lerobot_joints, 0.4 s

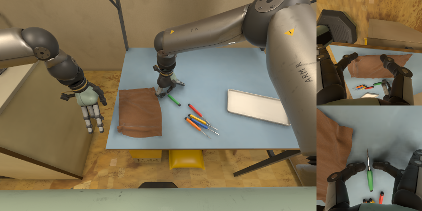R joints 105 2 -132 75 -55 22 -145, 602 -46 2, 3 -4 -100, 64 -76 5, 14, tips 0 -17 129, 23 101 131, 0 15 131, -23 103 129. L joints 106 56 -110 119 -71 9 -26, 460 232 71, 0 -18 -98, 100 2 0, 54, tips 0 36 145, 23 -101 131, 0 -36 147, -23 -102 129. Torso joints 681. Base. Camera 128 1 577, 57 -1 -82, -1 -100 0
{"right_j1.pos": 105.3, "right_j2.pos": 1.6, "right_j3.pos": -131.6, "right_j4.pos": 75.2, "right_j5.pos": -54.9, "right_j6.pos": 22.5, "right_j7.pos": -144.6, "right_grip.pos": 11, "right_thumb_x.pos": 0.0, "right_thumb_y.pos": -17.0, "right_thumb_z.pos": 129.0, "right_index_x.pos": 23.0, "right_index_y.pos": 100.9, "right_index_z.pos": 130.7, "right_middle_x.pos": 0.0, "right_middle_y.pos": 14.7, "right_middle_z.pos": 130.6, "right_ring_x.pos": -23.0, "right_ring_y.pos": 102.6, "right_ring_z.pos": 128.9, "left_j1.pos": 106.0, "left_j2.pos": 56.1, "left_j3.pos": -110.2, "left_j4.pos": 119.1, "left_j5.pos": -70.5, "left_j6.pos": 8.9, "left_j7.pos": -26.1, "left_grip.pos": 43, "left_thumb_x.pos": 0.0, "left_thumb_y.pos": 36.3, "left_thumb_z.pos": 144.6, "left_index_x.pos": 23.0, "left_index_y.pos": -100.6, "left_index_z.pos": 131.0, "left_middle_x.pos": 0.0, "left_middle_y.pos": -35.5, "left_middle_z.pos": 146.6, "left_ring_x.pos": -23.0, "left_ring_y.pos": -102.5, "left_ring_z.pos": 129.4, "t1.pos": 681.4, "forward.pos": 0.0, "left.pos": 0.0, "turn_left.pos": 0.0}

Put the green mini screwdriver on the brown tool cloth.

{"right_j1.pos": 105.2, "right_j2.pos": 1.5, "right_j3.pos": -131.6, "right_j4.pos": 75.2, "right_j5.pos": -54.8, "right_j6.pos": 22.4, "right_j7.pos": -144.6, "right_grip.pos": 3, "right_thumb_x.pos": 0.0, "right_thumb_y.pos": -11.9, "right_thumb_z.pos": 129.0, "right_index_x.pos": 23.0, "right_index_y.pos": 103.4, "right_index_z.pos": 128.3, "right_middle_x.pos": 0.0, "right_middle_y.pos": 9.7, "right_middle_z.pos": 130.6, "right_ring_x.pos": -23.0, "right_ring_y.pos": 102.2, "right_ring_z.pos": 129.3, "left_j1.pos": 106.0, "left_j2.pos": 56.1, "left_j3.pos": -110.2, "left_j4.pos": 119.1, "left_j5.pos": -70.5, "left_j6.pos": 8.9, "left_j7.pos": -26.1, "left_grip.pos": 43, "left_thumb_x.pos": 0.0, "left_thumb_y.pos": 36.6, "left_thumb_z.pos": 144.6, "left_index_x.pos": 23.0, "left_index_y.pos": -103.8, "left_index_z.pos": 127.9, "left_middle_x.pos": 0.0, "left_middle_y.pos": -35.7, "left_middle_z.pos": 146.4, "left_ring_x.pos": -23.0, "left_ring_y.pos": -102.5, "left_ring_z.pos": 129.6, "t1.pos": 681.4, "forward.pos": 0.0, "left.pos": -0.1, "turn_left.pos": 0.0}
